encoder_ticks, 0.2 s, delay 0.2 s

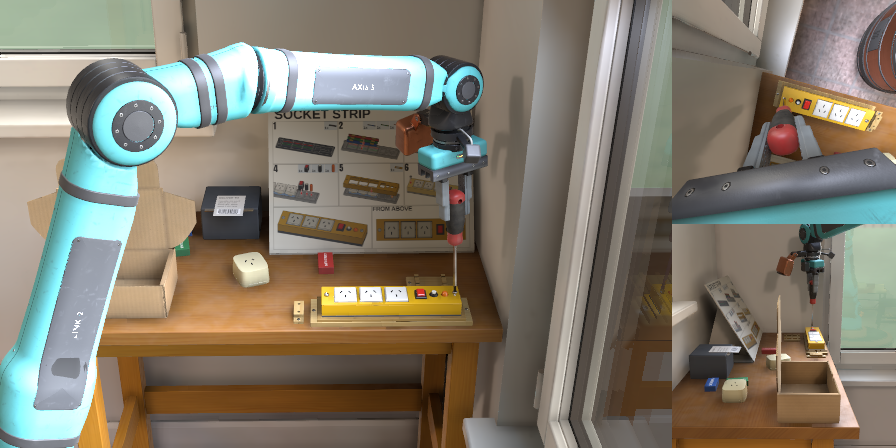R joints 18 16 85 -5 76 -86, 781 -256 214, 2 -9 -100, -93 36 -6, 31. Base. Camera -409 -989 918, 68 57 -47, 64 -77 0
2255,2225,3020,1993,2912,1072,31,0,0,2048

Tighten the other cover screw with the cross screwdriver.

2258,2224,3011,2003,2924,1169,22,0,0,2048
